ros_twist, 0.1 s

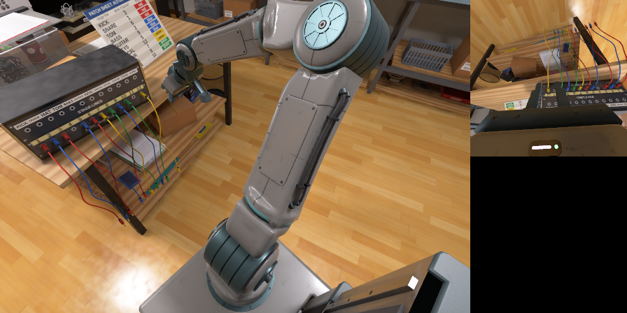R 552 -193 924, 55 6 -84, -11 99 0, 26. Base. Head -44 52. Camera -23 97 1390, 44 -43 -79, -70 -72 0

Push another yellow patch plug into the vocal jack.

twist: {linear: {x: 0.000, y: 0.001, z: -0.091}, angular: {x: 0.00, y: 0.00, z: 0.00}}
gripper: {position: 0.026}
cmd_vel: {linear: {x: 0.000, y: 0.000}, angular: {z: 0.00}}
head: {pan: 0.00, tilt: 0.00}
